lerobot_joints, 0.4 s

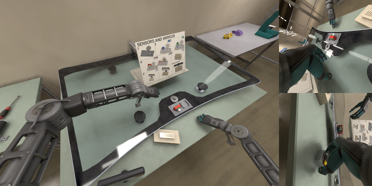R joints -3 59 -8 89 97 -38 -104, 544 -467 876, 61 -20 -77, 31 95 0, 39, tips 16 10 124, 15 84 125, 6 43 74, -10 40 66. L joints 82 22 -92 85 -110 41 161, 623 -45 1018, 42 7 -90, -18 98 -1, 51, tips 15 -14 124, 21 -79 125, 4 -80 126, -13 -80 122. Torso joints 413. Base. Camera 234 6 1569, 60 5 -80, 8 -100 0
{"right_j1.pos": -3.0, "right_j2.pos": 59.4, "right_j3.pos": -8.2, "right_j4.pos": 89.0, "right_j5.pos": 97.1, "right_j6.pos": -37.7, "right_j7.pos": -104.4, "right_grip.pos": 41, "right_thumb_x.pos": 15.6, "right_thumb_y.pos": 9.7, "right_thumb_z.pos": 124.2, "right_index_x.pos": 15.3, "right_index_y.pos": 84.4, "right_index_z.pos": 125.1, "right_middle_x.pos": 6.4, "right_middle_y.pos": 43.1, "right_middle_z.pos": 73.6, "right_ring_x.pos": -9.9, "right_ring_y.pos": 40.3, "right_ring_z.pos": 66.0, "left_j1.pos": 81.9, "left_j2.pos": 22.3, "left_j3.pos": -92.4, "left_j4.pos": 84.5, "left_j5.pos": -110.1, "left_j6.pos": 41.0, "left_j7.pos": 161.2, "left_grip.pos": 53, "left_thumb_x.pos": 14.9, "left_thumb_y.pos": -13.8, "left_thumb_z.pos": 123.8, "left_index_x.pos": 21.0, "left_index_y.pos": -79.2, "left_index_z.pos": 125.3, "left_middle_x.pos": 4.1, "left_middle_y.pos": -79.9, "left_middle_z.pos": 125.6, "left_ring_x.pos": -13.0, "left_ring_y.pos": -79.9, "left_ring_z.pos": 121.6, "t1.pos": 413.1, "forward.pos": 0.0, "left.pos": 0.0, "turn_left.pos": 0.0}

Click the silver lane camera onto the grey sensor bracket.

{"right_j1.pos": -2.9, "right_j2.pos": 59.0, "right_j3.pos": -8.3, "right_j4.pos": 88.6, "right_j5.pos": 97.0, "right_j6.pos": -37.6, "right_j7.pos": -104.7, "right_grip.pos": 30, "right_thumb_x.pos": 15.6, "right_thumb_y.pos": 18.7, "right_thumb_z.pos": 124.2, "right_index_x.pos": 15.3, "right_index_y.pos": 75.4, "right_index_z.pos": 125.1, "right_middle_x.pos": 6.4, "right_middle_y.pos": 43.7, "right_middle_z.pos": 73.1, "right_ring_x.pos": -10.0, "right_ring_y.pos": 40.8, "right_ring_z.pos": 65.7, "left_j1.pos": 81.9, "left_j2.pos": 22.3, "left_j3.pos": -92.4, "left_j4.pos": 84.5, "left_j5.pos": -110.1, "left_j6.pos": 41.0, "left_j7.pos": 161.2, "left_grip.pos": 52, "left_thumb_x.pos": 14.9, "left_thumb_y.pos": -13.9, "left_thumb_z.pos": 123.8, "left_index_x.pos": 20.9, "left_index_y.pos": -79.2, "left_index_z.pos": 125.3, "left_middle_x.pos": 4.1, "left_middle_y.pos": -79.8, "left_middle_z.pos": 125.6, "left_ring_x.pos": -13.0, "left_ring_y.pos": -79.9, "left_ring_z.pos": 121.6, "t1.pos": 413.1, "forward.pos": -0.1, "left.pos": 0.1, "turn_left.pos": 0.0}
